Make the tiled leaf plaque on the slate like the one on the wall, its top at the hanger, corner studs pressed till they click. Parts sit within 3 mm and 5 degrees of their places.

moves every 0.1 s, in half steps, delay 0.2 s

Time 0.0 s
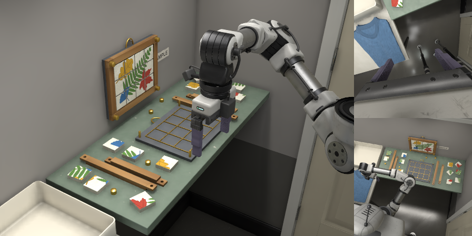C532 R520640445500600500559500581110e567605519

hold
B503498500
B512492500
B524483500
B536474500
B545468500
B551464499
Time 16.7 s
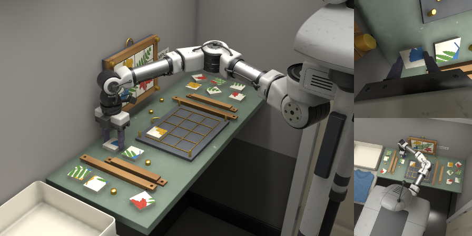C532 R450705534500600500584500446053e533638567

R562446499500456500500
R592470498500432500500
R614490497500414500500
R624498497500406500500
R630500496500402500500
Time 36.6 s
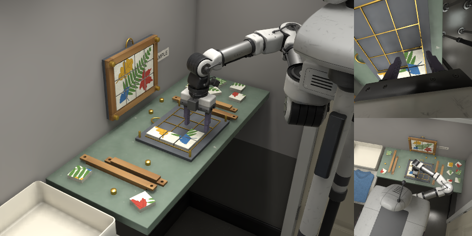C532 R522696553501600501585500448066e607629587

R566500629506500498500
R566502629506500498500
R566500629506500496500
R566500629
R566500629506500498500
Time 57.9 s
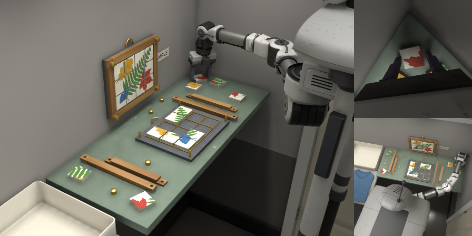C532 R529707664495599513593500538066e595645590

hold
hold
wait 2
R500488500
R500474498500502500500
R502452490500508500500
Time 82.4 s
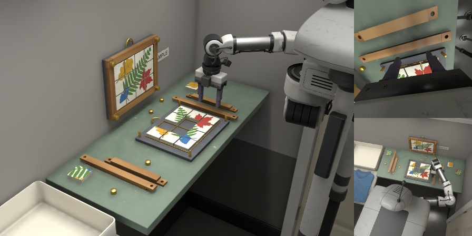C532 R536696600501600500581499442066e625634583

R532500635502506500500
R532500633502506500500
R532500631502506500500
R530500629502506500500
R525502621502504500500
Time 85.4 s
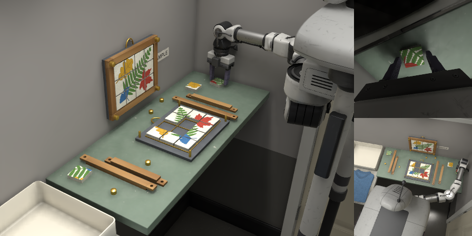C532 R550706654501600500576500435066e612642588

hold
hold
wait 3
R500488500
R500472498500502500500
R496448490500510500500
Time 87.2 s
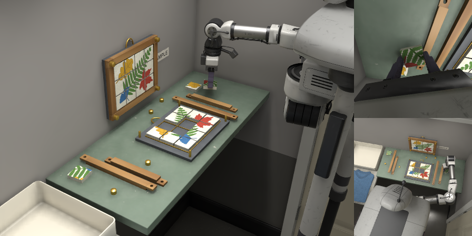C532 R536693619501600500472501404053e619631585

R457502398498598500500
R458500400498598500500
R457500398498600500500
R459500398498600498500
R458500400498598498500e458470502
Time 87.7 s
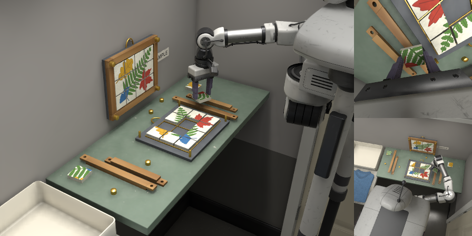C532 R524694591500600500406500467053e615623584

R458500400498598500500e454474502
R460500404498596500500e452486504
R468506419498580500500e456506508
R475512439500562500500e462516510
R484514465500536500500e474508505
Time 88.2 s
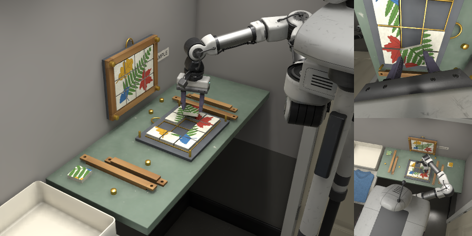C532 R515694569500600500407500538053e603618585

R493514484498516500500e486504503
R500510496e496502500
R500508500500502500500e498506502
hold
hold
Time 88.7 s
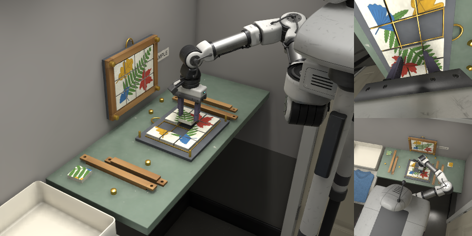C532 R513697564500600499415500553053e599620586

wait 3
R500506500
R500512500
R500516500
R500516500
R500512500
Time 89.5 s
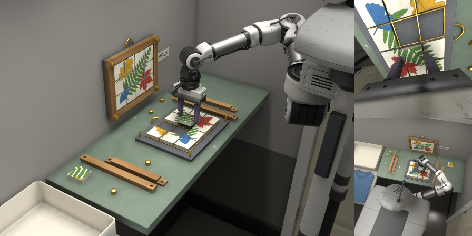C532 R513699564500600500415500553053e599621586

R500508500
R500504500
R500502500500502500500
hold
hold
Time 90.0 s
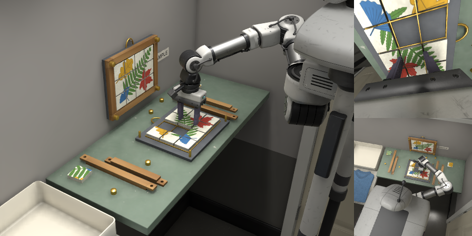C532 R513701564500600500415500553053e599622586

R500500500500500500513
hold
hold
hold
hold
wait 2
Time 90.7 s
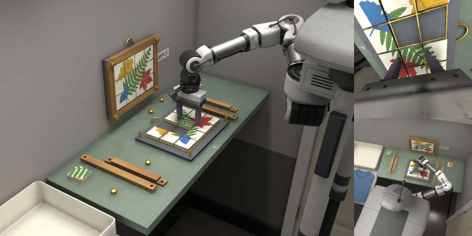C532 R513701564500600500415500553066e599622586

hold
R500490500
R500482502
R503476518
R504476538
R507484576
R511494606500498500500
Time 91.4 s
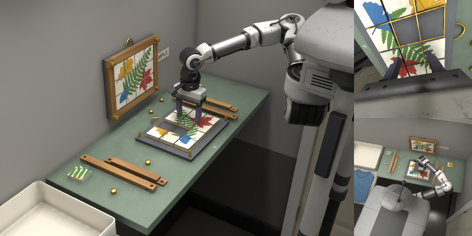C532 R513698566500600500415500553066e601620586

R516500629
R516500635
R516500639
R516500639502498500500
R514500640
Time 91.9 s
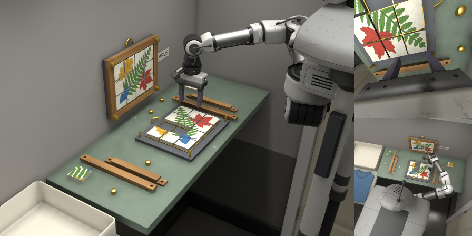C532 R517696595500600499415500553066e606624586

R514500640502498502500
R514500638
R514502630
R510512602502498500500
R507520570
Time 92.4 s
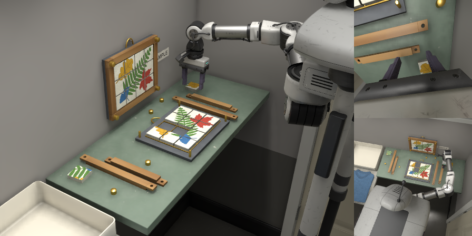C532 R521696630500600499414500552066e599630588

R504524536
R499518514
R498514502
R498508500500500500500
R500504500
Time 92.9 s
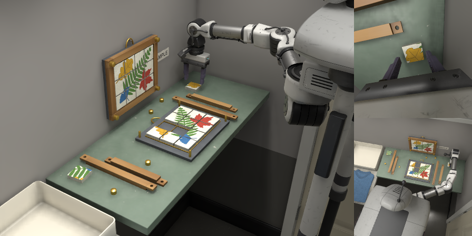C532 R522701643500600500414500551066e595634589

R500502500
hold
hold
hold
R498508500
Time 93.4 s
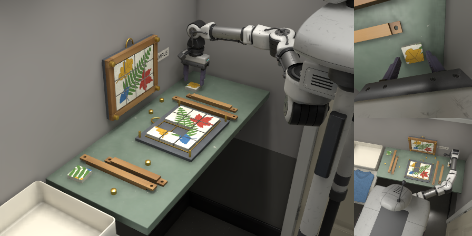C532 R522702643500600500414500551066e594634589

R498516500
R498524500500498500500
R498524500
R500518500
R500512500
hold
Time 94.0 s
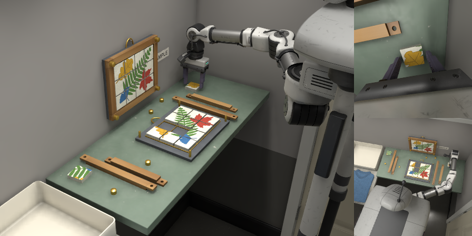C532 R522706643500600500413500550066e594637589

hold
R500500500500500500477
hold
hold
hold
hold
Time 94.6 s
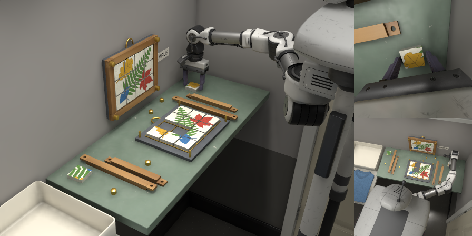C532 R522707643500600500413500550056e594637590

hold
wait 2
R500486500
R500472498500498500500
R498448490500488500500
R497434476500474500500
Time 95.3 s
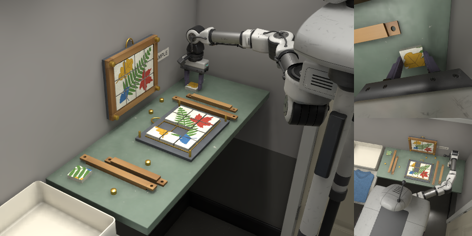C532 R522705643500600500413500550053e594636589

R490444452500450500500
R487472429500426500500
R480492413500408500500
R480498407500402500500e526500497
R478498405500400500500e518506499
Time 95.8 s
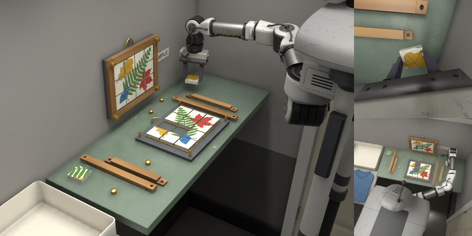C532 R519695632500600500401500511053e599630588

R478500405500400500500
R474500407500400500500
R472502405500400500500
R470500405498400500500
R468500407498400500500
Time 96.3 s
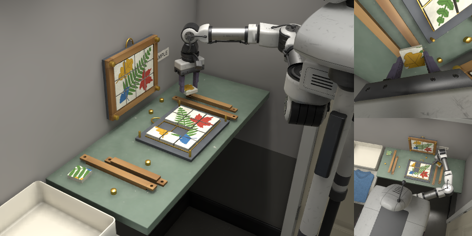C532 R513694605501600500435501424053e601630588

R466500409500400500500
R462500408500400502500
R460500408500400502500
R460500408500400500500
R460500410500400500500
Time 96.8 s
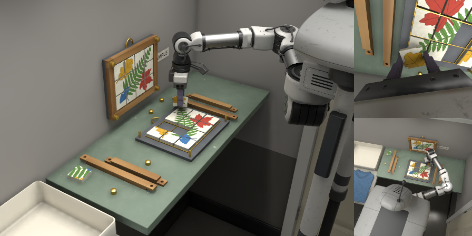C532 R505694584500600500509500400053e594632589

R458500412498402500500
R463506426498418500500
R471512443500436500500
R485516467500462500500
R493514486500484502500
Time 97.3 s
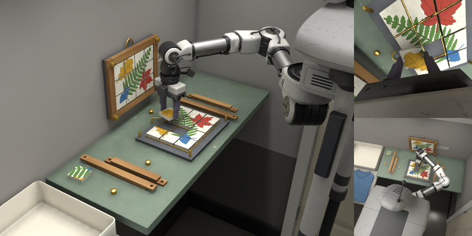C532 R494696562501600500581500441053e580634588

R498510496
R500506500500500500500
R500504500
hold
hold
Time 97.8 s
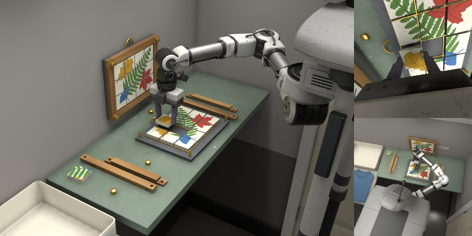C532 R493698560500600500585500447053e579635588

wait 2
R500508500
R500516502
R500520500
R498520500
R500516500
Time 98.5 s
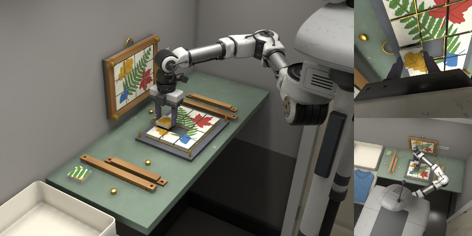C532 R493700560501600500585500447053e579637588

R500510500
hold
hold
hold
R500500500500500500513
